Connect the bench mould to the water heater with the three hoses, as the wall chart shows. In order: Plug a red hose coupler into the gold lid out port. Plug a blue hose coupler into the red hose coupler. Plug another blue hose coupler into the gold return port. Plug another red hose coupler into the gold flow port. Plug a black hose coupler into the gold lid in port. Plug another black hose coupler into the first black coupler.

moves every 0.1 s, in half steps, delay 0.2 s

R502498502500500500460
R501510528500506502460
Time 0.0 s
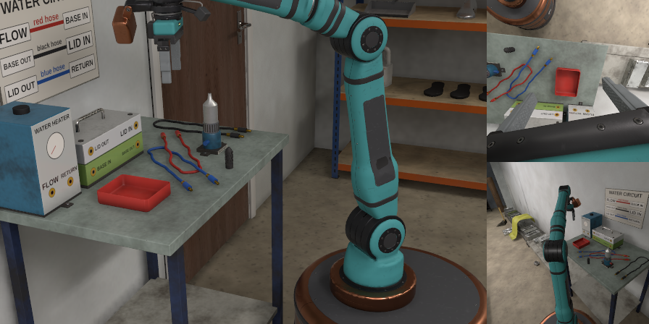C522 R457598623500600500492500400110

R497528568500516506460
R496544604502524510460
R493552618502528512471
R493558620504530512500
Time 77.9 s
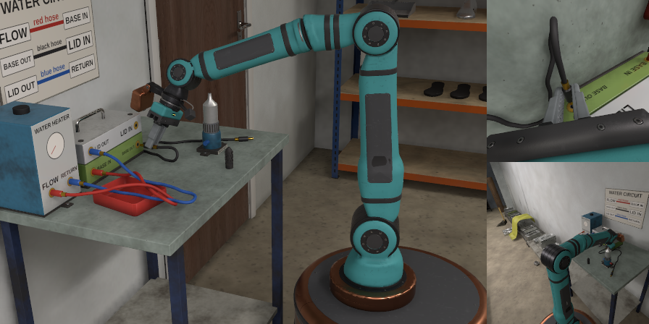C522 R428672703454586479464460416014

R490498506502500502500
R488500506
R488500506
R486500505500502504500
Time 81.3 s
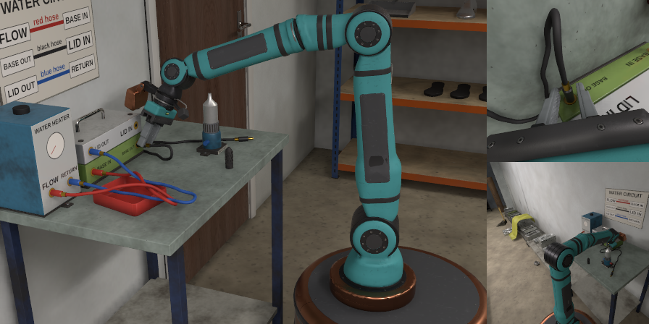C522 R424671705453586479464460416028

R528416499504536494500
R522414501504542494500
R524416503504544492500
R528420505504546492500
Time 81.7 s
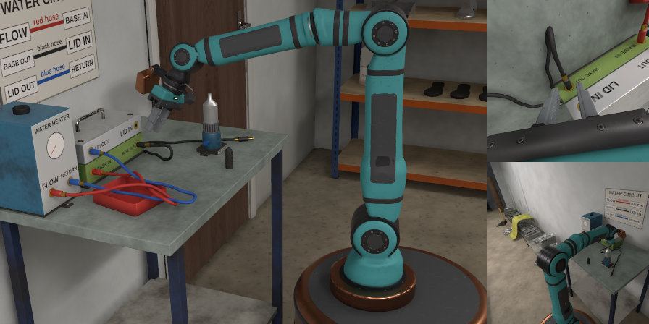C522 R431656706452587490448463423028

R534426505504546492500
R538432506502544492500
R542438508502544492500
R546444510502544492500
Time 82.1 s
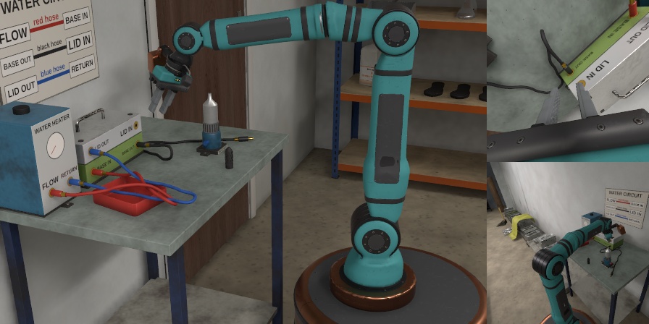C522 R436643707455589505427467440028

R552450512502544492500
R555456514500544492500
R561464514500544492500
R567470517500544492500
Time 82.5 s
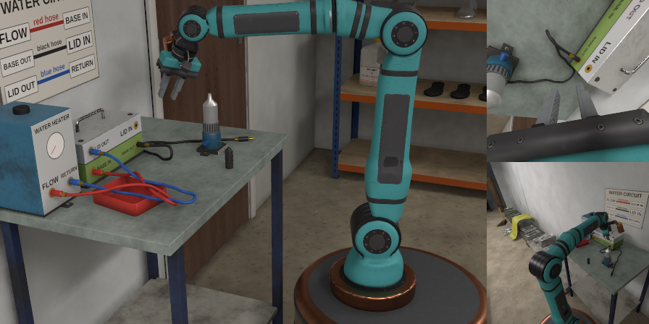C522 R443635709461591516414470459028

R571476519498544492500
R575484521498544490500
R577488521496546490500
R579492523498546492500
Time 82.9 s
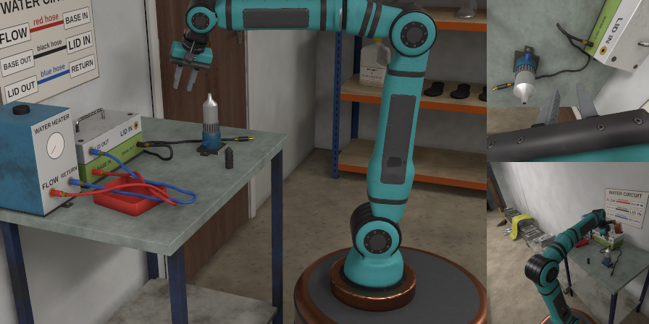C522 R455630712471593524405474484028

R579494525496544492500
R577498525496544492500
R577502527494544492500
R575506527494544492500
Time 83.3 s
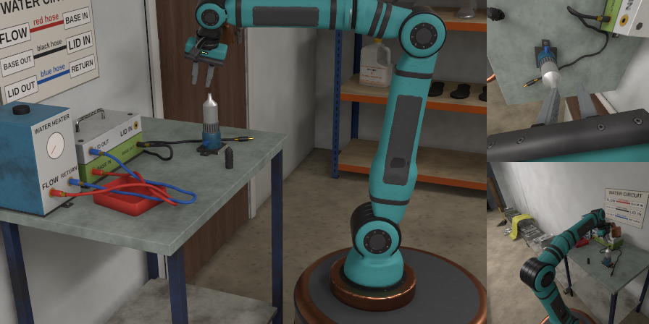C522 R468629716483594529403478512028

R575510529494544492500
R573512531494544494500
R571518533494544494500
R567522535494544494500
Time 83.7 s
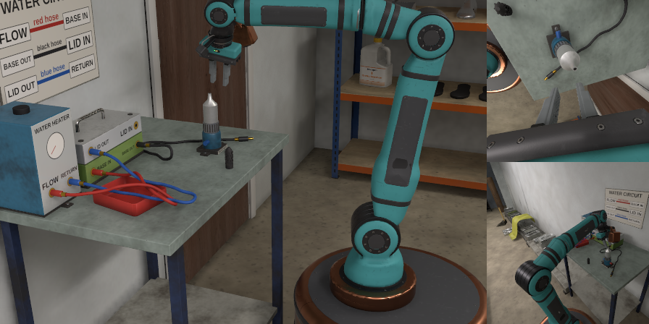C522 R481630721494596529409483539028

R561530532494544494500
R553536530492544496500
R545542528492546496500
R535548523492546496500
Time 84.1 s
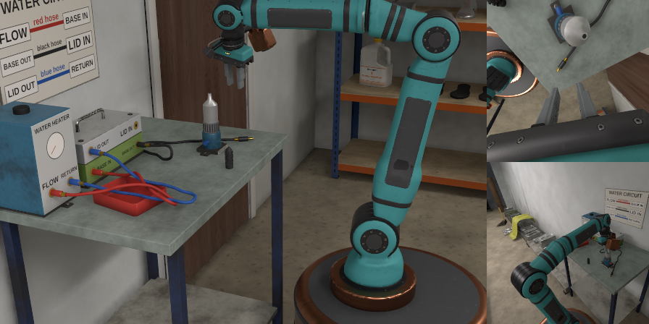C522 R492634727505597525423487562028

R525552519494544496500
R515558517494544498500
R510562512492544500500
R504566510492544500500
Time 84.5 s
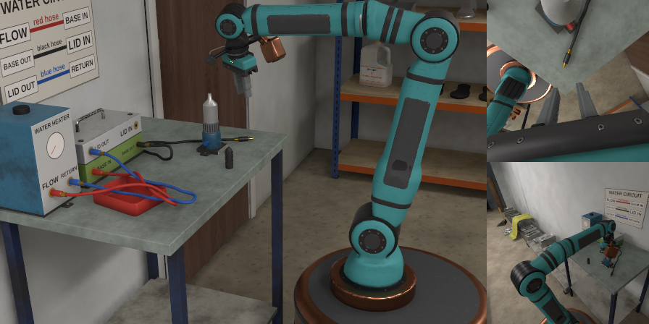C522 R498645732514598517446493584028

R500568508492544500500
R494572506492544500500
R490574506492544502500
R488576504492544502500
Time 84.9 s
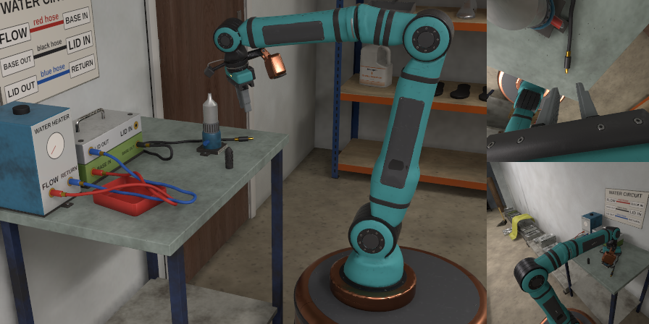C522 R498656733517598509467497594028

R490560502494534502500
R494534500
R500508500500508500500
R502498498500502500500
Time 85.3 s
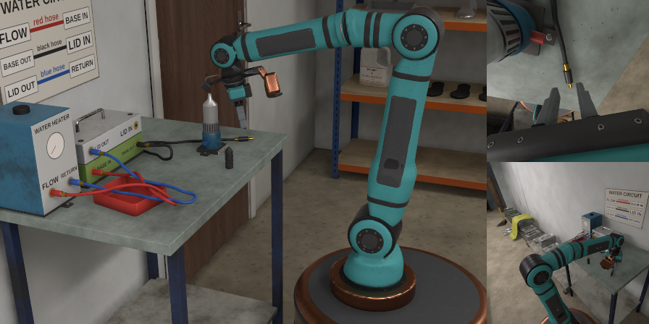C522 R496668734518598501491501600028

hold
R500498500500500500495
R498514500
R496540502502502500500
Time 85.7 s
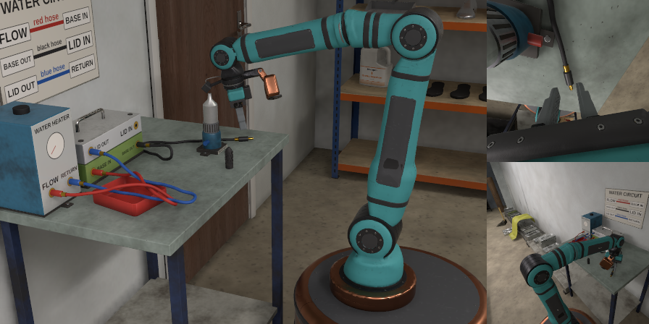C522 R496669734518598500493501600028

R496556502
R498552502
R500534502500502500500
R502520500
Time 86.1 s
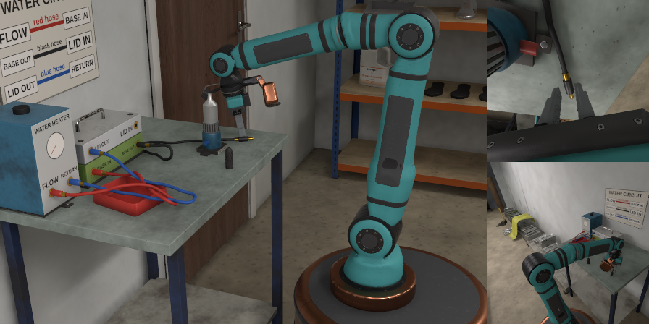C522 R495677734518598501494500600023

hold
hold
R502498500500500500477
hold
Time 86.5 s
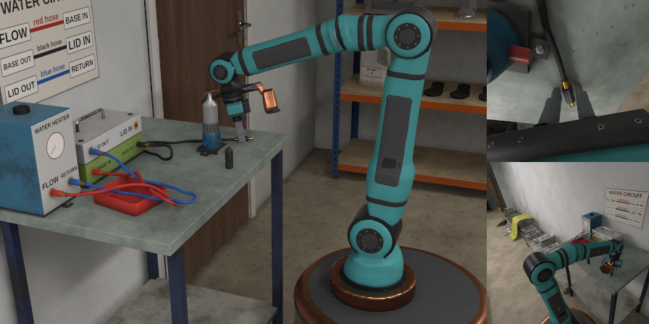C522 R495680734518598501495500600023

hold
hold
R502498498
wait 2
R500492500500496500500
R498464502500484500500
R494432506500470500500
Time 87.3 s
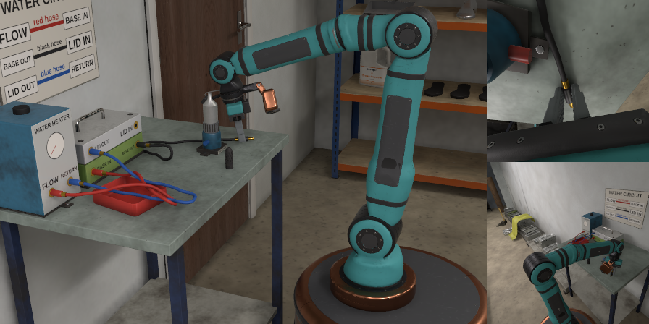C522 R495680734518598501495500600014

R491416514502460500500
R489416522502456502500
R489424528500454502500
R489430532500454500500
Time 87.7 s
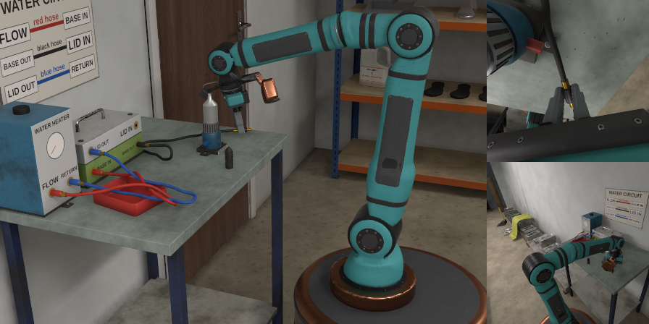C522 R494669736518598504477500597014

R489434536500454500500
R487436535502454500500
R487438537500454500500
R487440537500456500500
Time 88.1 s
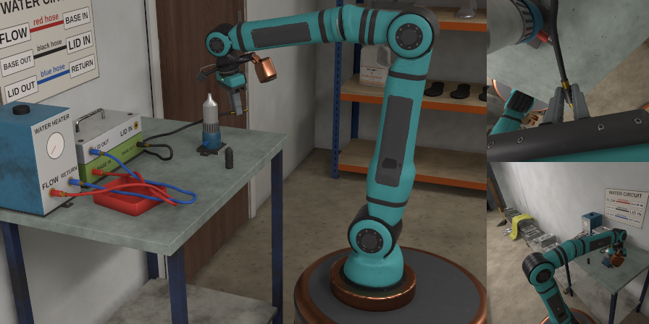C522 R491657742516598508450500587014

R485444537500456500500
R485448533502456502500
R481454525502454502500
R479460519500454502500
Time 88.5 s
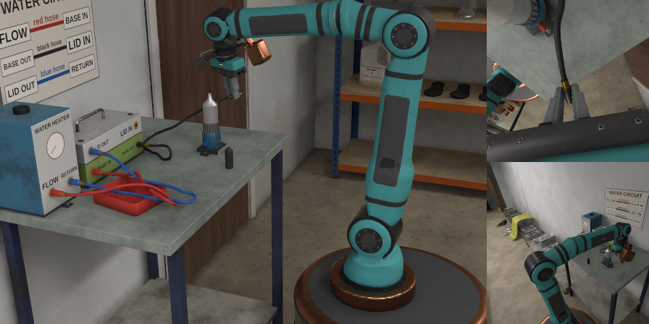C522 R488646748513598512428501570014

R475466513500454500500
R474470507500454500500
R470476499500456502500
R468480491500456502500
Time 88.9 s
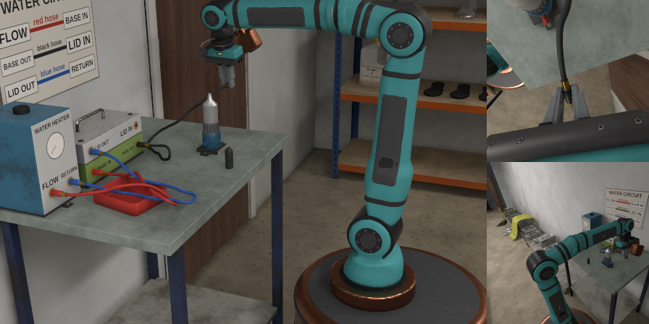C522 R484640752509598515411500546014

R465488483500454502500
R461492476500454500500
R459500470500454500500
R457504464500456500500
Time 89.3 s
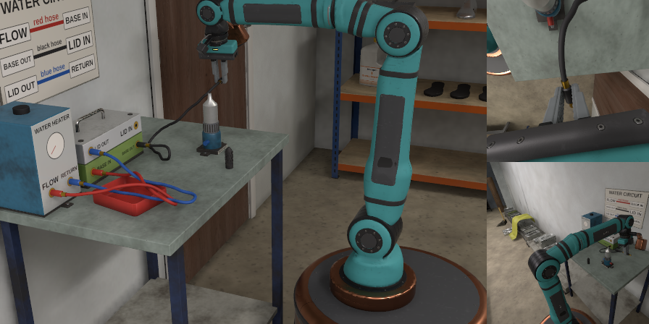C522 R478637750504598517402500520014

R456508458498454502500
R454510456498454502500
R452516450498454502500
R448522444500454502500
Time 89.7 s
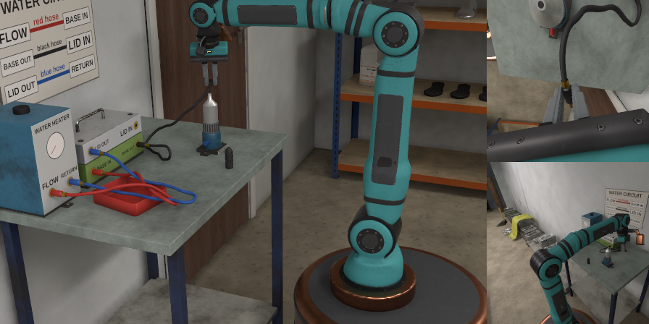C522 R470638744499598518400501492014

R446526436500454502500
R447526434498454502500
R445528432498456500500
R445530432498456500500
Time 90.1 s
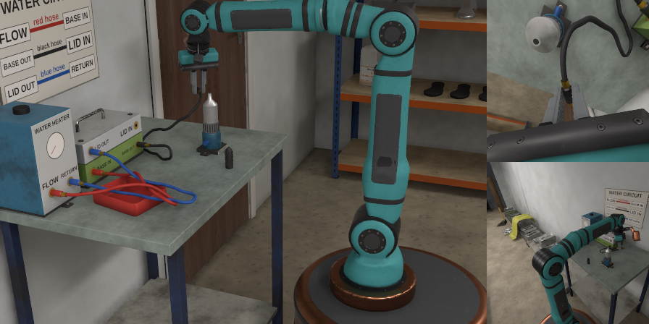C522 R462642736495598517405500468014

R443532432498454500500
R443530432498454502500
R443530432498454502500
R443530432498454502500
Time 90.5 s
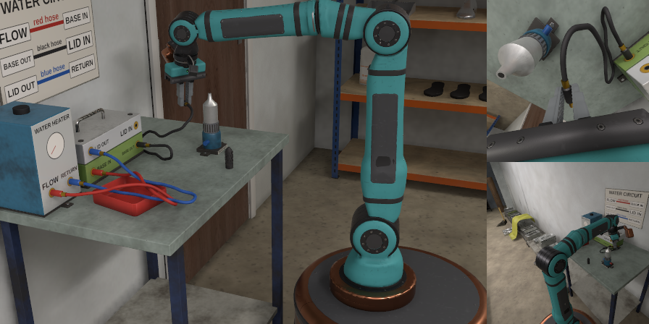C522 R450648722490599514420501440014

R443528434498454500500
R439528436498456500500
R436524437498456500500
R438522444498458502500
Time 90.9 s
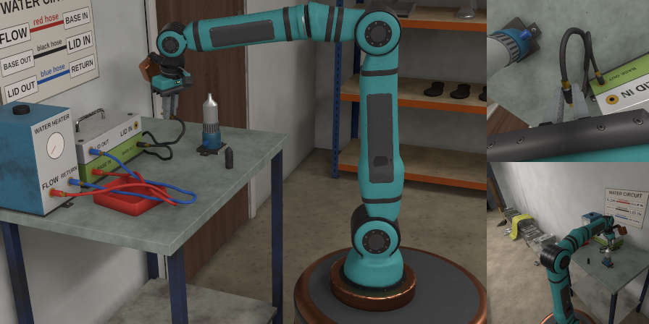C522 R440654710487599510440501420014

R455514462500470502500
hold
hold
hold
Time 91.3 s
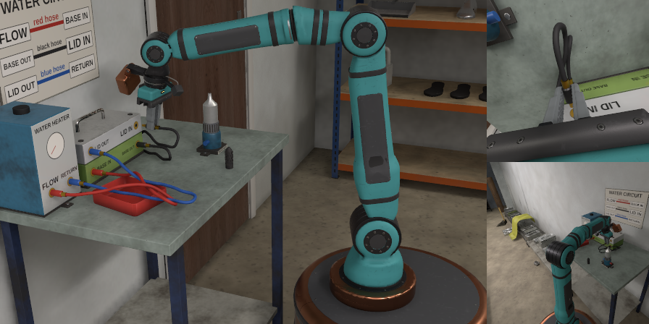C522 R430657702485599507459500409014

hold
R500498500
R498498504
R496498508498500500500
R496498510
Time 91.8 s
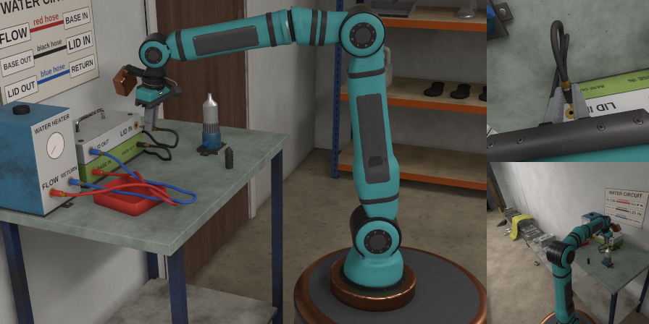C522 R429657702485599507460500408014

R494498510
R492498508
R490498508
R488498508
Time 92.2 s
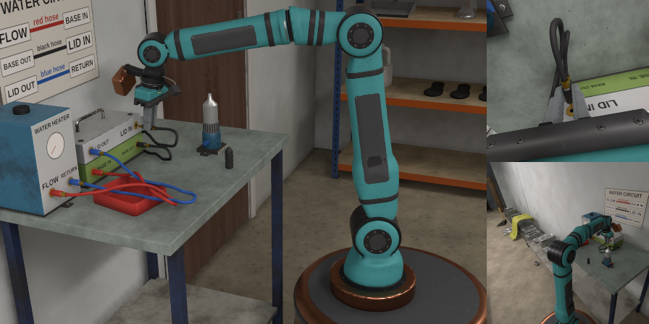C522 R428657703485599506461500408014

R488498506
R490498506
R490498506
R488500506
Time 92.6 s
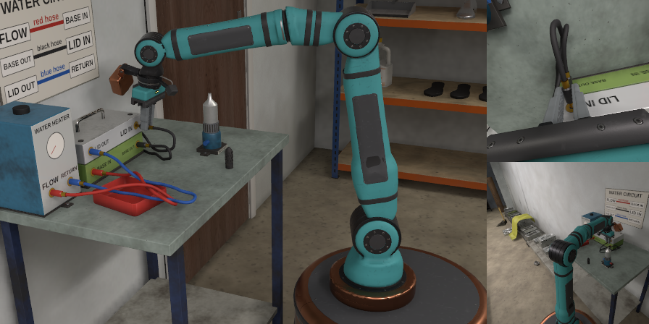C522 R426658704485599506461500408014

R486500505
R486500507502500502500
R486500505
R484500507
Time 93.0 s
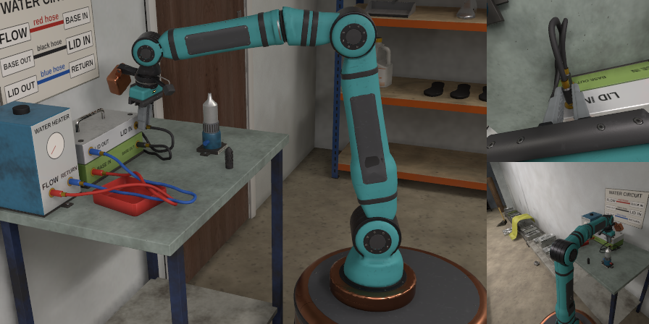C522 R424657705485599506460500408014

R482500507
hold
hold
R498500500
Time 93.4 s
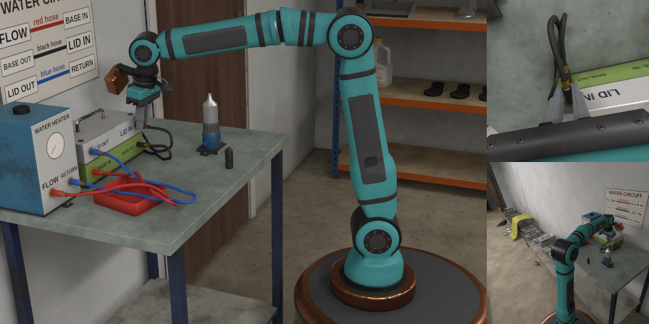C522 R423657706486599507460500408014

R504500498
R506500498
R506500498
hold
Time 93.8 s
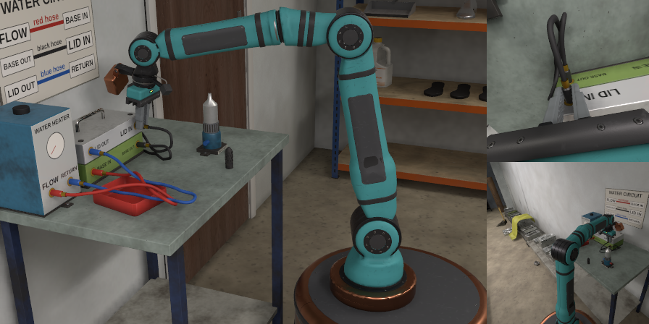C522 R423657706485599507460500408014

hold
R504496500500500500500
hold
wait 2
R504496498500500500513
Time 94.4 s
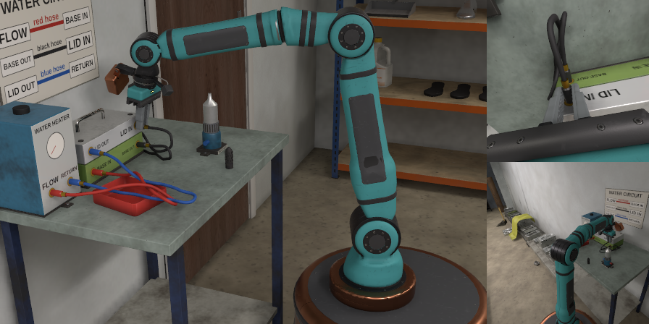C522 R423658706484598507461500408014

hold
hold
hold
R506490496
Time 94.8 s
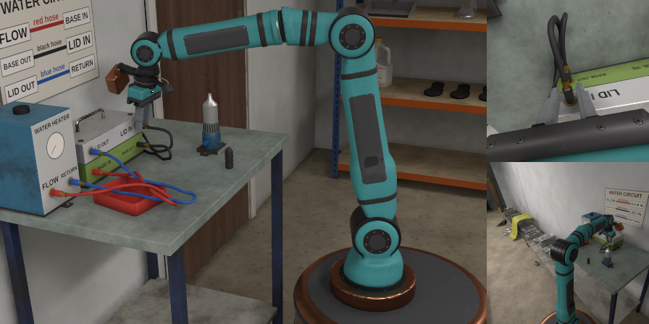C522 R423657706484598507461500408027

R522470489
R541444482500498500522
R557420476
R563408472
R565402471
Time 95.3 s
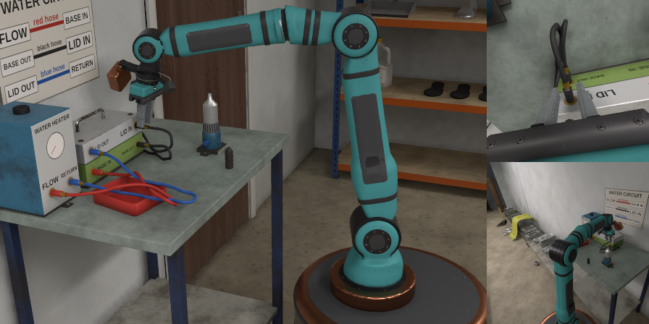C522 R426653704484598507461500408040

R565404471
R563410472
R553428478
R535456487
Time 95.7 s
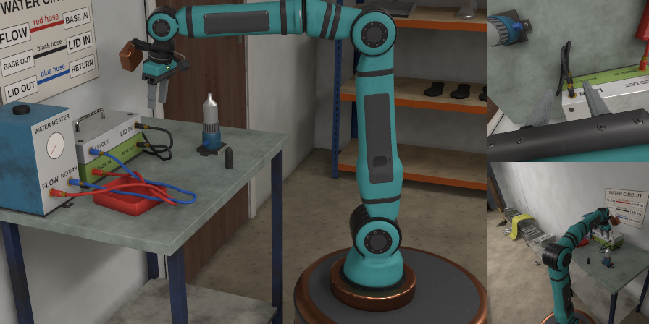C522 R438635699484598507462500408049

hold
hold
hold
hold
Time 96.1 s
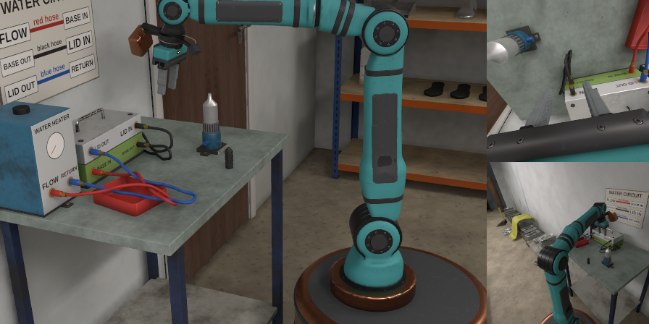C522 R444628696484598507462500408049

hold
hold
R502496502
hold
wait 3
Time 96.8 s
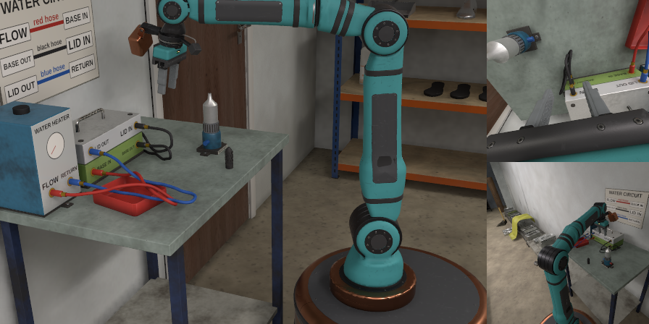C522 R444628697484598507462500408049

hold
hold
hold
hold
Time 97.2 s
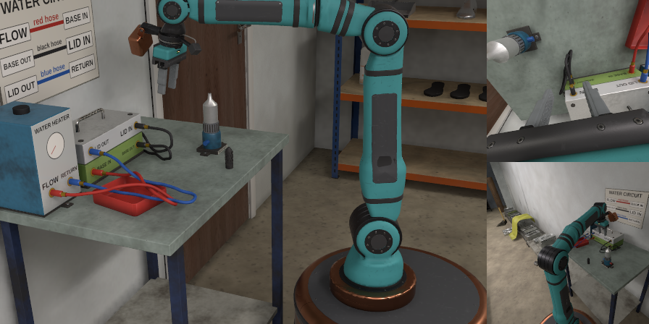C522 R444628697484598507462500408049

hold
hold
hold
hold
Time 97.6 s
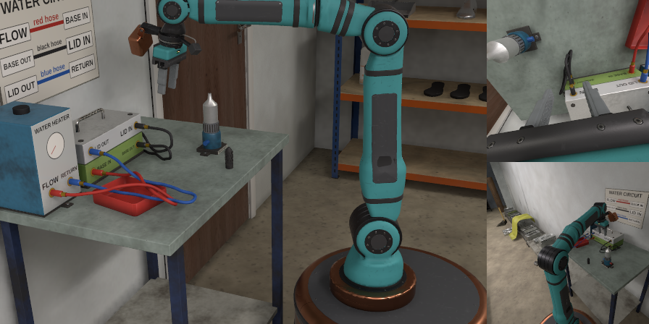C522 R444628697484598507462500408049

done
